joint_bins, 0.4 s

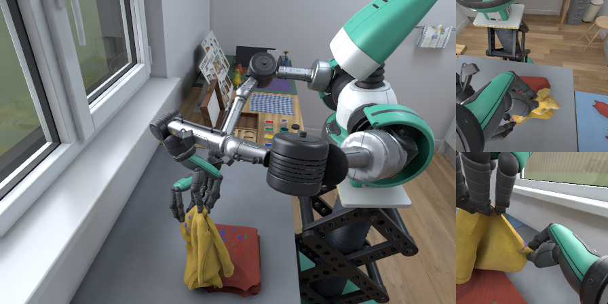R joints 106 1 -129 81 161 16 -10, 524 223 134, -4 62 -78, 85 43 30, 1, tips 12 37 125, 21 52 126, 8 54 128, -13 47 122, -28 49 109. L joints 118 42 -115 83 118 -111 -101, 452 292 247, -2 53 -85, 85 46 27, 0, tips 15 -36 125, 21 -52 126, 5 -51 126, -13 -48 122, -28 -49 110. Torso joints 235. Base. Camera 356 834 783, 7 -83 -56, -99 -11 4

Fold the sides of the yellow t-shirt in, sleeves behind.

99 152 157 130 77 115 121 0 128 128 128 128 128 128 128 128 128 128 128 128 128 128 128 128 130 127 149 130 140 169 0 128 128 128 128 128 128 128 128 128 128 128 128 128 128 128 128 128 128 128
